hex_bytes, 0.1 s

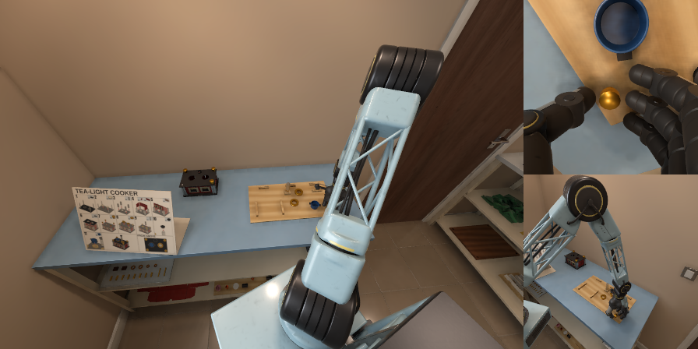R 351 843 601, 0 100 0, 42 0 91, 32, tips 0 -29 176, 30 27 178, 0 27 178, -30 27 178. Base. Camera 1758, 0 70 71, 100 0 0

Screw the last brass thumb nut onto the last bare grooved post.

800800800800800800CD480081A7FD8007E68008007E6806800800800800800800
